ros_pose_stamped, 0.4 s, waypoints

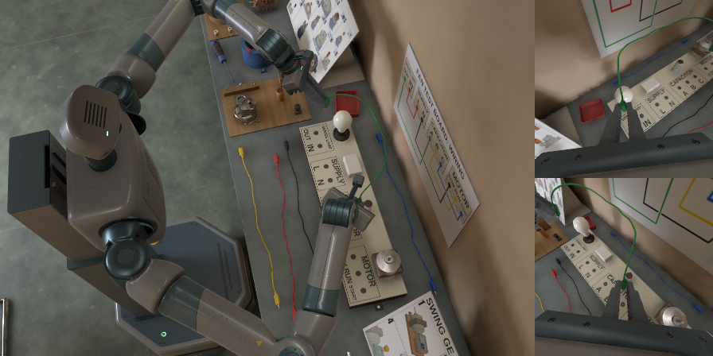R 660 -131 202, 35 41 -84, 65 -75 -10, 14. L 654 224 204, 50 -30 -81, -45 -89 5, 14. Base. Camera 405 -684 1555, 2 45 -89, 98 -20 -8
right_pose: {position: {x: 0.6599, y: -0.1307, z: 0.2015}, orientation: {x: -0.904, y: -0.322, z: -0.242, w: 0.142}}
right_gripper: {position: 0.0136}
left_pose: {position: {x: 0.6537, y: 0.2237, z: 0.2042}, orientation: {x: 0.929, y: -0.211, z: 0.289, w: 0.094}}
left_gripper: {position: 0.0135}
base: {forward: 0.0000, left: 0.0000, turn_left: 0.000}

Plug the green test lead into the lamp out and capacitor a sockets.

right_pose: {position: {x: 0.6350, y: -0.0603, z: 0.1389}, orientation: {x: -0.905, y: -0.242, z: -0.327, w: 0.121}}
right_gripper: {position: 0.0003}
left_pose: {position: {x: 0.6301, y: 0.2210, z: 0.1406}, orientation: {x: 0.919, y: -0.118, z: 0.369, w: 0.068}}
left_gripper: {position: 0.0001}
base: {forward: -0.0001, left: -0.0001, turn_left: 0.000}
